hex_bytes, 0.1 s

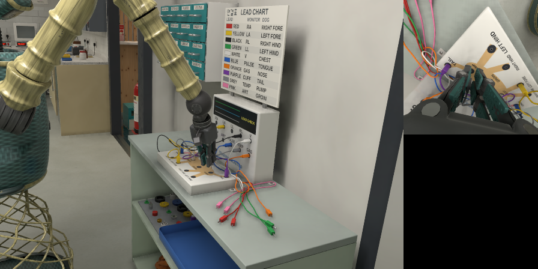R 44 467 1248, 19 95 26, -82 1 57, 11. Base. Camera 1328, 1 29 96, 100 -4 0

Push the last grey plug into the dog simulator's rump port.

806803805800800800FFF800800800
